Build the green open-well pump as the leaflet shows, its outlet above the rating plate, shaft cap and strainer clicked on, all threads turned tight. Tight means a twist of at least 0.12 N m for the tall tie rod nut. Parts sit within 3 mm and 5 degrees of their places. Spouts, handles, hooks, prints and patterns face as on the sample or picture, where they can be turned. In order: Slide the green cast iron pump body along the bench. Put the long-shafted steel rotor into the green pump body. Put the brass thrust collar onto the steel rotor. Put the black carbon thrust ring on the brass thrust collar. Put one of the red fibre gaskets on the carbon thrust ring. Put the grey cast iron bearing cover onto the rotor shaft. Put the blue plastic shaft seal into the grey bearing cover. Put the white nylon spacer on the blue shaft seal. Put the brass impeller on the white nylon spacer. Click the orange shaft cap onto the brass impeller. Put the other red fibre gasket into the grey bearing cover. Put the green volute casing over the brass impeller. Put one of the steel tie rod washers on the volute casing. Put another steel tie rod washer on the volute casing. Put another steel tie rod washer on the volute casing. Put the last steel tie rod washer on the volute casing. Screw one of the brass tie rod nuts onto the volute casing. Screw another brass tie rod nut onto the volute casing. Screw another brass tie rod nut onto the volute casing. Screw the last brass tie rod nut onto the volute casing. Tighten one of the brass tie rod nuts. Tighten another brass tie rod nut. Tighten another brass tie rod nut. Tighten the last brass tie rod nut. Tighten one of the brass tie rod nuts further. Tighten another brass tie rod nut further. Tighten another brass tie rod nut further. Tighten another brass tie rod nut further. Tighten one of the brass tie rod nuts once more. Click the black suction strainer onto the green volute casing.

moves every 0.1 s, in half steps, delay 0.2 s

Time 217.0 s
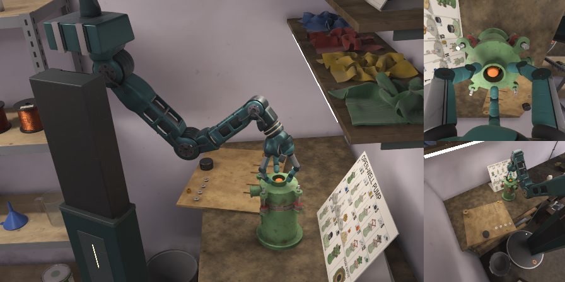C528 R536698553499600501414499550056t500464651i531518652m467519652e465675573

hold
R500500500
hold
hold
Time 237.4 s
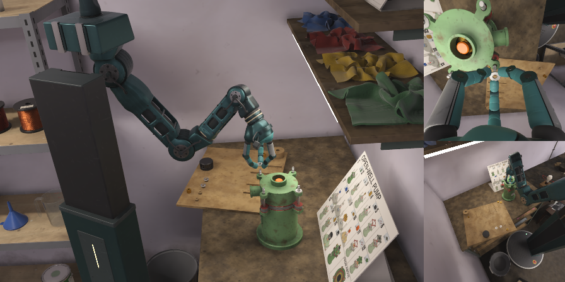C528 R522696567501600501423500564016t500485652i514508652m485509652e459681582

R500512500i490496495m510495495
R501508501i490496495m510495495
R499506501i490496495m510495495
R499508501i490496495m510495495
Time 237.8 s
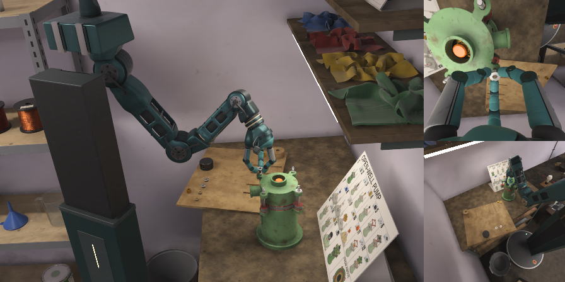C528 R522700567501600501423500564016t500485652i514508651m485509652e456682582

R500514500i490496495m510495495
R500518500i490496495m510495495
R500514500i490496495m510495495
Ri490496495m510496495
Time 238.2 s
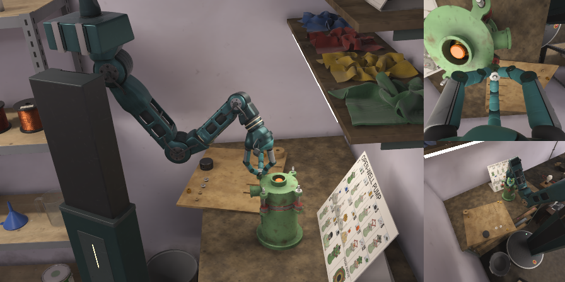C528 R522702567501600501423500564016t500485652i514508651m485509652e455683582

R500500500i490497495m510496495
Ri490497495m511495495
Rt500505498i493497497m508497496
R500500500t500502499i497499499m503499499
